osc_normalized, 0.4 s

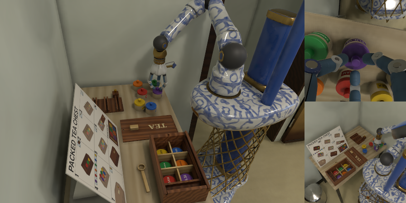R 273 -269 72, -1 1 -100, 51 86 0, 27, tips 0 -21 147, 19 11 147, -19 10 147. Base. Camera 738 669 759, -34 -72 -60, -92 39 5

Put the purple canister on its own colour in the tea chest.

[0.001, -0.002, -0.055, 0.003, 0.003, 0.001, 0.85, 0.000, 0.036, 0.000, -0.026, -0.020, 0.001, 0.031, -0.014, -0.005, 0.000, 0.000, 0.000]
